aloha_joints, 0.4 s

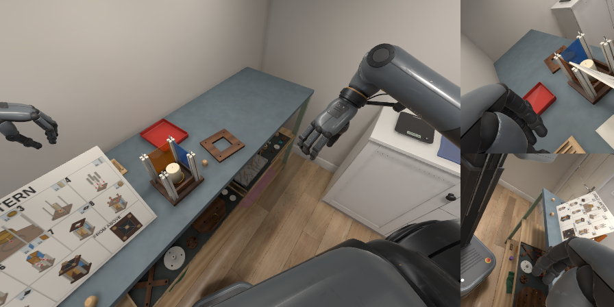R joints -17 81 27 113 124 -98 -78, 370 -401 243, -1 0 -100, -17 99 1, 64, tips 17 6 124, 27 87 125, 6 87 125, -16 87 121. L joints 90 75 -91 72 140 -65 -62, 641 331 275, 0 0 -100, -39 92 0, 16, tips 17 -31 124, 25 -63 125, 6 -63 124, -14 -63 121. Torso joints 740. Base. Camera 123 -27 641, 61 -23 -76, -35 -94 0
[1.577, 1.313, -1.588, 1.265, 2.436, -1.133, -1.081, 0.16, 0.017, -0.031, 0.124, 0.025, -0.063, 0.125, 0.006, -0.063, 0.124, -0.014, -0.063, 0.121, -0.296, 1.409, 0.473, 1.976, 2.167, -1.707, -1.362, 0.66, 0.017, 0.006, 0.124, 0.027, 0.087, 0.125, 0.006, 0.087, 0.125, -0.016, 0.087, 0.121, 0.740, 0.000, 0.000, 0.000]

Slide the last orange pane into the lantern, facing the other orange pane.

[1.382, 1.336, -1.542, 1.124, 2.475, -1.143, -1.295, 0.16, 0.017, -0.030, 0.124, 0.025, -0.063, 0.125, 0.006, -0.063, 0.124, -0.014, -0.064, 0.121, -0.295, 1.409, 0.468, 1.974, 2.164, -1.705, -1.365, 0.67, 0.017, 0.006, 0.124, 0.027, 0.086, 0.125, 0.006, 0.086, 0.125, -0.016, 0.086, 0.121, 0.741, 0.000, 0.000, 0.000]
